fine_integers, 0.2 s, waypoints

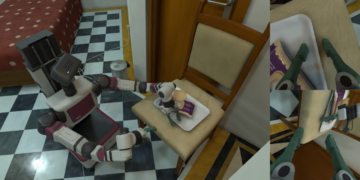R 552 125 583, 13 76 -64, 12 63 77, 60. L 588 342 485, 54 -10 -84, -19 -98 -1, 38. Camera 839 -259 1454, -48 49 -73, 75 65 -6
55185,12467,58253,2490,27685,13054,5959,58763,34173,48546,29518,-2929,8829,3826

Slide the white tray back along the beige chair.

55206,12494,58223,2489,27692,13051,5959,58774,34172,48423,29506,-2903,8810,3841
